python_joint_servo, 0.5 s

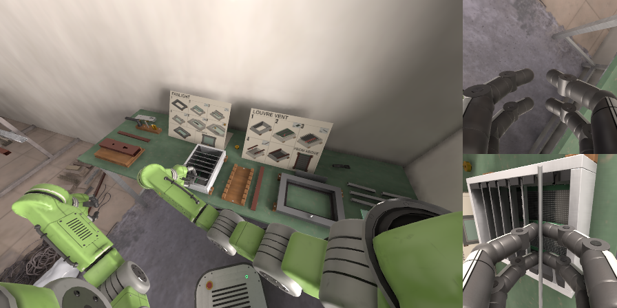R joints -48 31 12 63 98 125 26, 557 108 100, 48 -37 -79, -70 39 -60, 0, tips 18 -6 146, 18 8 146, -18 8 146, -18 -7 146. L joints 41 -17 59 80 138 123 -75, 439 502 129, 30 25 -92, 94 11 34, 13, tips 18 14 147, 18 -14 147, -18 -14 146, -18 15 146. Torso joints 753. Base. Camera 110 -11 746, 64 -12 -76, -18 -98 0
right.servo_j([-0.842, 0.548, 0.217, 1.093, 1.707, 2.190, 0.448])
right.gripper.move(0.000)
right.move_thumb(0.018, -0.006, 0.146)
right.move_index(0.018, 0.008, 0.146)
right.move_middle(-0.018, 0.008, 0.146)
right.move_ring(-0.018, -0.007, 0.146)
left.servo_j([0.708, -0.289, 1.030, 1.397, 2.402, 2.150, -1.302])
left.gripper.move(0.013)
left.move_thumb(0.018, 0.014, 0.147)
left.move_index(0.018, -0.014, 0.147)
left.move_middle(-0.018, -0.014, 0.146)
left.move_ring(-0.018, 0.015, 0.146)
torso.move(0.753)
base.move(0.000, 0.000, 0.000)

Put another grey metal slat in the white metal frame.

right.servo_j([-0.840, 0.538, 0.223, 1.103, 1.704, 2.194, 0.440])
right.move_thumb(0.018, 0.006, 0.140)
right.move_index(0.018, -0.011, 0.137)
right.move_middle(-0.018, -0.011, 0.137)
right.move_ring(-0.018, 0.011, 0.137)
left.gripper.move(0.012)
left.move_thumb(0.018, 0.014, 0.146)
